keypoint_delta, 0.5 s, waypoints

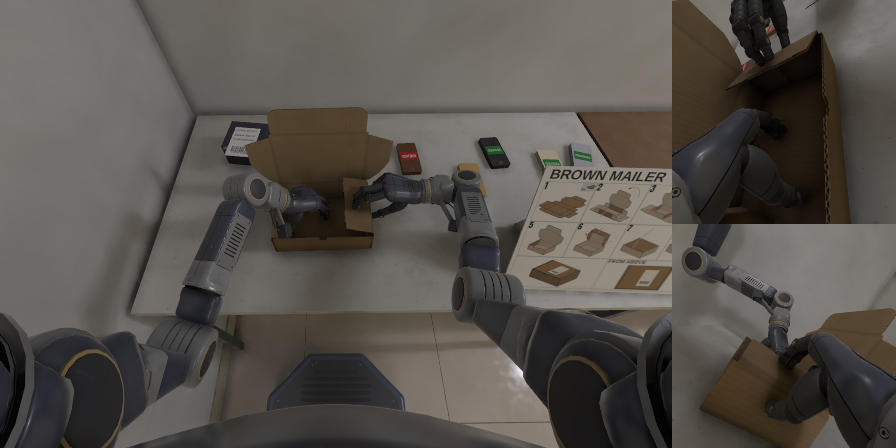R 74 604 403, -75 66 -3, -66 -75 -2, 54, tips 16 12 125, 23 82 126, 6 80 125, -10 40 62, -21 40 56. L -72 666 400, 1 100 1, -85 1 -52, 80, tips 14 3 124, 24 -94 126, 6 -92 125, -10 -41 64, -21 -39 58. Base. Head 0 59. Camera 682, 0 86 51, 100 0 0

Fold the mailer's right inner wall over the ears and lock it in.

R486496500513501502527538502t499508499i500498500m500498500r500501499l500500500 L499512498505499500498499495t501498501i500500500m500498501r500500499l501500499 B500500500 E500500
